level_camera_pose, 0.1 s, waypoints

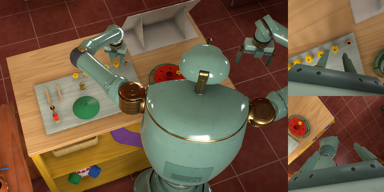R 484 1223 970, 1 100 0, 99 -1 -12, 110. L -112 1539 1217, 0 100 1, 97 1 -26, 43. Camera 2393, 2 84 54, 100 -2 0
R621806493501600500599499488110 L472885554500600501597501474043

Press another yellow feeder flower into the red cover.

R621806492501600500599499487110 L471888555499600501597501474043
